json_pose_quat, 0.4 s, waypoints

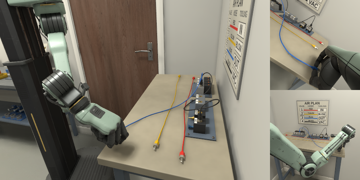R 429 -473 20, 3 8 -100, 96 -27 0, 2, tips 23 39 128, 25 69 130, 8 53 77, -13 50 69. Camera 574 -934 411, -10 91 -39, 99 7 -9
{"arm": {"position": [0.429, -0.473, 0.020], "rotation": [0.025, -0.797, -0.602, -0.036], "gripper": 0.002, "thumb": [0.023, 0.039, 0.128], "index": [0.025, 0.069, 0.130], "middle": [0.008, 0.053, 0.077], "ring": [-0.013, 0.050, 0.069]}}

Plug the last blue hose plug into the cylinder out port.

{"arm": {"position": [0.430, -0.471, 0.024], "rotation": [0.026, -0.797, -0.602, -0.036], "gripper": 0.000, "thumb": [0.024, 0.048, 0.125], "index": [0.026, 0.062, 0.127], "middle": [0.008, 0.054, 0.076], "ring": [-0.013, 0.052, 0.068]}}
